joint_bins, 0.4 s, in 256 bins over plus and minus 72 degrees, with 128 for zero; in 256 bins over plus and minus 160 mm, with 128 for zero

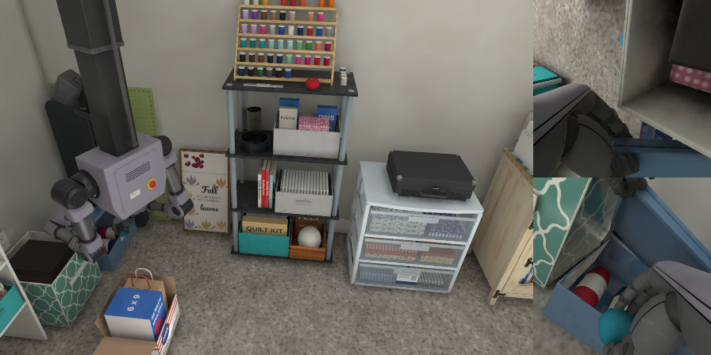R joints -16 6 89 -145 40 134, 362 -139 213, 5 2 -100, 87 49 5, 37, tips 15 19 124, 23 71 125, 5 72 125, -12 66 122, -32 66 110. L joints 2 -7 89 -151 92 -6, 423 11 320, 58 -54 -61, 80 26 53, 16, tips 16 -28 124, 21 -57 126, 5 -61 125, -11 -53 121, -29 -54 110. Torso joints 8. Base. Camera -1193 810 1679, 44 -71 -55, -84 -54 1

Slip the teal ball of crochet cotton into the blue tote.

128 128 128 128 128 128 59 128 128 128 128 128 128 128 128 128 128 128 128 128 128 128 130 126 126 126 129 126 3 127 127 127 128 128 128 128 128 128 128 128 128 128 128 128 128 128 128 131
